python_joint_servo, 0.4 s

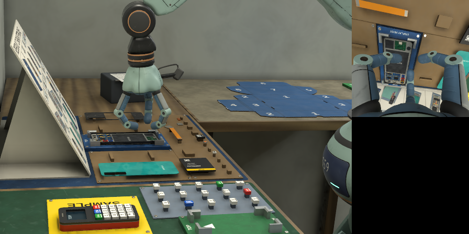R joints 2 36 89 -2 53 -77, 514 -32 49, -11 -3 -99, 23 97 -6, 37, tips 0 -28 133, 22 13 133, -22 13 133. Torso joints 274. Base. Camera 622 1274 435, -13 -96 -26, -99 12 6
arm.servo_j([0.042, 0.636, 1.547, -0.041, 0.928, -1.349])
arm.gripper.move(0.037)
arm.move_thumb(0.000, -0.028, 0.133)
arm.move_index(0.022, 0.013, 0.133)
arm.move_middle(-0.022, 0.013, 0.133)
torso.move(0.274)
base.move(0.000, 0.000, 0.000)

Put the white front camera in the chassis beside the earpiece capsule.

arm.servo_j([-0.024, 0.428, 1.984, -0.047, 0.632, -1.489])
arm.gripper.move(0.019)
arm.move_thumb(0.000, -0.021, 0.133)
arm.move_index(0.014, 0.008, 0.133)
arm.move_middle(-0.014, 0.008, 0.133)
